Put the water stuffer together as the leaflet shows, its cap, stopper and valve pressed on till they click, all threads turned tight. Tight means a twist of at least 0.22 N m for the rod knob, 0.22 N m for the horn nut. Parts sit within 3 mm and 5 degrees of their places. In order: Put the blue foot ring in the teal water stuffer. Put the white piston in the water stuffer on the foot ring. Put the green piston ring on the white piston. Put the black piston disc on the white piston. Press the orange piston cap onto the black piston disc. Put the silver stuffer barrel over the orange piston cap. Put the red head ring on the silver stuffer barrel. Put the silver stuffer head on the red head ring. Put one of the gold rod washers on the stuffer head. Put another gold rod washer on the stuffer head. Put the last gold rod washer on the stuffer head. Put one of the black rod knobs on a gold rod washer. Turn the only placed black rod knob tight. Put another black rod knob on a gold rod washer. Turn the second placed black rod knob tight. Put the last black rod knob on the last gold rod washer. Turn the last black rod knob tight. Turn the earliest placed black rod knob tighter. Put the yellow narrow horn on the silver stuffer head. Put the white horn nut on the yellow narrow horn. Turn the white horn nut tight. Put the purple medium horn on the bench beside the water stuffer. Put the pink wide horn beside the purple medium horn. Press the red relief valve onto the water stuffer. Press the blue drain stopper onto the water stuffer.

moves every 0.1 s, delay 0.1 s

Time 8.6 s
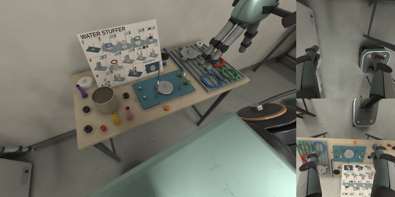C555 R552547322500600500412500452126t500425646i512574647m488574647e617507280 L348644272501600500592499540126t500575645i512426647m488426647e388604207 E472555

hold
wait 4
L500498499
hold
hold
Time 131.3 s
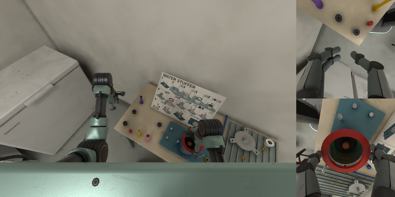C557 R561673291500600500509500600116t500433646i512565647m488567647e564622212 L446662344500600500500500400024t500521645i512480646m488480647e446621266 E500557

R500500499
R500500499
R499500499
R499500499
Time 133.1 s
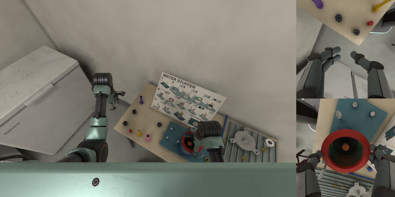C557 R562677291499600501509499600116t500433646i512565647m488567647e565622211 L446662344500600500500500400024t500521645i512480646m488480647e446621266 E500557

hold
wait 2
R500498499499500500500
R500497498498500499500
R500499498
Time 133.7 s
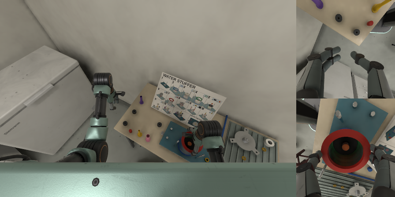C557 R562676291500600500509500600116t500433646i512565647m488567647e565622212 L446662344500600500500500400024t500521645i512480646m488480647e446621266 E500557

R500502499
R500504499
R500503499
R500503499
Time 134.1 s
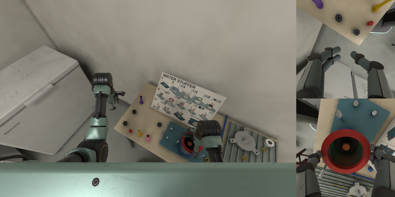C557 R562677291500600499509501600116t500433646i512565647m488567647e564622212 L446662344500600500500500400024t500521645i512480646m488480647e446621266 E500557

hold
R500499499
hold
hold
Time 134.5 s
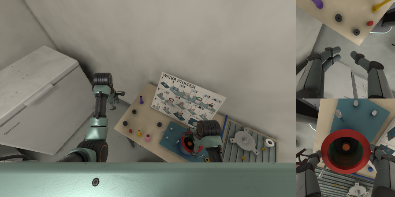C557 R562677291500600499509501600116t500433646i512565647m488567647e564622212 L446662344500600500500500400024t500521645i512480646m488480647e446621266 E500557

hold
hold
hold
R500496499501499500500
R500492499
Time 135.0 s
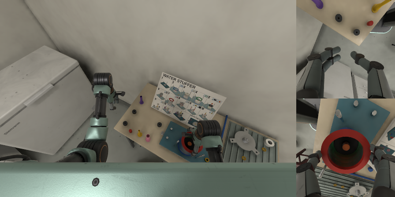C557 R562676291500600499508501600116t500433646i512565647m488567647e564622212 L446662344500600500500500400024t500521645i512480646m488480647e446621266 E500557

R500492499501500500500
R500494499
hold
R500499499
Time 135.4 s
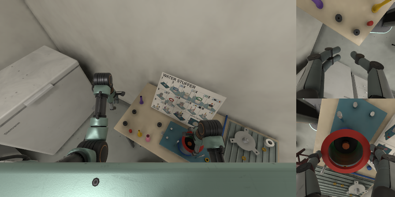C557 R562674291500600500508500600116t500433646i512565647m488567647e565622211 L446662344500600500500500400024t500521645i512480646m488480647e446621266 E500557

R500500499
R499501499
hold
R500499499
hold
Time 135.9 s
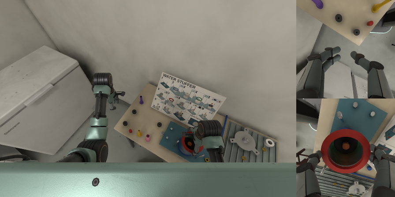C557 R561675291500600500508500600116t500433646i512565647m488567647e564622211 L446662344500600500500500400024t500521645i512480646m488480647e446621266 E500557

hold
R500500499500500501500
R500502500500500503500
R501504500501500504500
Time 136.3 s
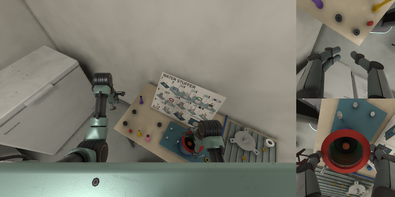C557 R562675291500600500508500600116t500433646i512565647m488567647e565622211 L446662344500600500500500400024t500521645i512480646m488480647e446621266 E500557

R501505499501500503500
R500505498
R499503499i500491502m500489503
R499503499
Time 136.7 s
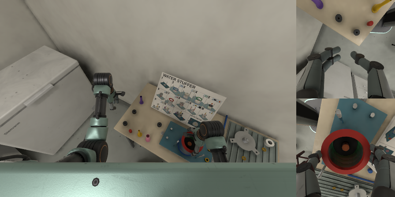C557 R562677291496600501508499600116t500433646i512565647m488567647e569621211 L446662344500600500500500400024t500521645i512480646m488480647e445621266 E500557

hold
hold
R500497498499500500500
R500492498
